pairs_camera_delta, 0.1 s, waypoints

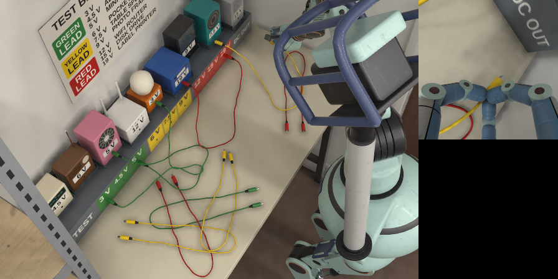R 233 -328 1958, -34 11 93, 32 -92 22, 3, tips 0 -10 132, 6 3 130, -9 6 132. Base. Camera 1541, -7 -53 -84

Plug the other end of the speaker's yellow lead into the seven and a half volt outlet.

position x=-33 y=+14 z=-53 rotation rx=+0.4 ry=+0.0 rz=+0.3 grip=-3 thumb thumb_x=+0 thumb_y=+3 thumb_z=-2 index index_x=+0 index_y=+0 index_z=+0 middle middle_x=+4 middle_y=-4 middle_z=-3 | base forward=+0 left=+0 turn_left=+0.0
